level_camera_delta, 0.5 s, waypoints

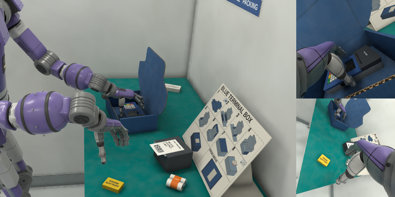R -75 631 881, 24 97 -10, 39 0 92, 88, tips 15 -4 125, 21 98 125, 4 99 125, -13 99 121. L -28 779 1423, 31 95 9, -89 32 -31, 93, tips 15 8 124, 21 -101 126, 4 -101 126, -13 -101 122. Base. Camera 1646, 3 45 89, 100 -6 0

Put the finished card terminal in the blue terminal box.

R500500500500500500499t500500500i500500501m500500500r500500500 L498496499503500494499t500500500i500499499m500506500r500505500
